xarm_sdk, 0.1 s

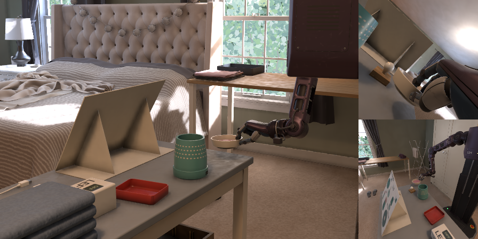R 330 -413 72, 66 -11 -75, 73 -13 67, 0, tips 14 35 102, 21 47 104, 1 46 104, -8 36 47, -18 35 43. Base. Camera -30 1165 516, 34 -91 -22, -94 -35 -1
arm.set_servo_cartesian([329.5, -412.6, 72.2, 138.2, -0.3, 80.3])
arm.set_gripper_position(0)
arm.move_thumb(14.0, 35.4, 102.3)
arm.move_index(21.2, 47.0, 104.4)
arm.move_middle(0.9, 46.1, 104.2)
arm.move_ring(-8.5, 35.9, 47.2)
arm.move_little(-18.2, 35.0, 42.6)
base.move(0.0, 0.0, 0.0)

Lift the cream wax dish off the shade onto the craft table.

arm.set_servo_cartesian([327.8, -412.5, 46.0, 138.4, -0.1, 80.1])
arm.move_thumb(17.0, 57.2, 90.6)
arm.move_index(17.2, 33.7, 98.0)
arm.move_middle(3.9, 34.1, 95.8)
arm.move_ring(-8.9, 35.4, 46.9)
arm.move_little(-17.9, 35.0, 42.5)
base.move(-0.1, -0.2, 0.0)
